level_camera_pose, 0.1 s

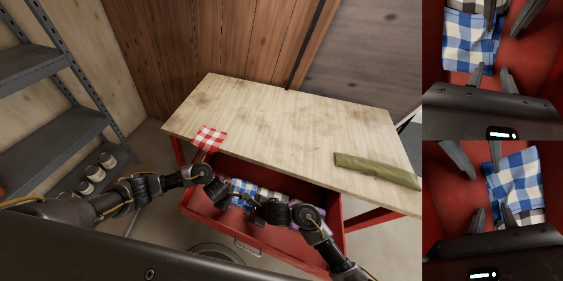R 166 753 223, -27 90 34, 37 -23 90, 37. L 89 752 255, 34 94 10, -38 23 -90, 37. Base. Camera 1458, 0 77 64, 100 0 0
R542688306473590534537477590037 L522688314534594510462523410037 B500500500

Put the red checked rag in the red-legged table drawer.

R541685305473590534537477590037 L522685313534594510462523410037
